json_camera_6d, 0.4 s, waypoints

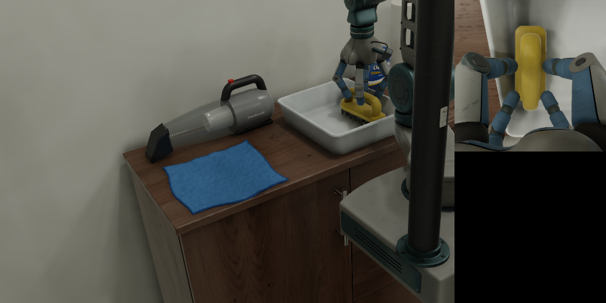R 363 -157 1445, 13 87 48, -94 -5 35, 56, tips 0 -37 157, 37 0 158, 0 37 158, -37 0 157. Camera 694, -13 -87 -48
{"arm": {"position": [0.363, -0.157, 1.445], "rotation": [-0.326, 0.495, -0.805, -0.937, -0.055, 0.345], "gripper": 0.056, "thumb": [0.000, -0.037, 0.157], "index": [0.037, 0.000, 0.158], "middle": [0.000, 0.037, 0.158], "ring": [-0.037, 0.000, 0.157]}}

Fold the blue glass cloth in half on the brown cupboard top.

{"arm": {"position": [0.331, -0.206, 1.404], "rotation": [-0.324, 0.495, -0.806, -0.938, -0.054, 0.344], "gripper": 0.055, "thumb": [0.000, -0.038, 0.157], "index": [0.037, 0.000, 0.158], "middle": [0.000, 0.037, 0.157], "ring": [-0.038, 0.000, 0.157]}}
